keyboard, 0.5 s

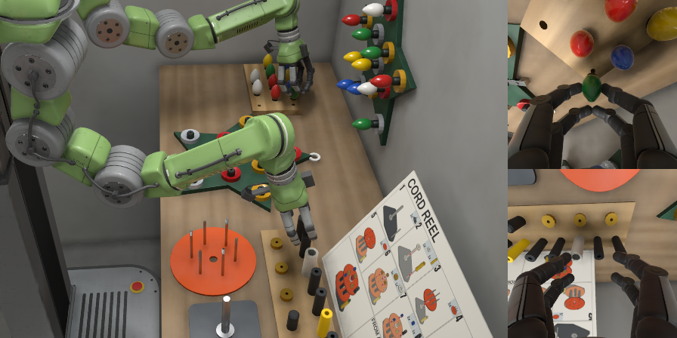R 150 907 833, 34 94 4, -12 0 99, 61, tips 18 -38 147, 18 38 147, -18 38 147, -18 -38 146. L 185 957 1392, 27 94 -21, 61 0 79, 23, tips 18 18 146, 18 -21 146, -18 -7 143, -18 7 142. Base. Camera 1879, 4 67 74, 100 -6 0

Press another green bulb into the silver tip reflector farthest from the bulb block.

L> a40 r22 s51 x15
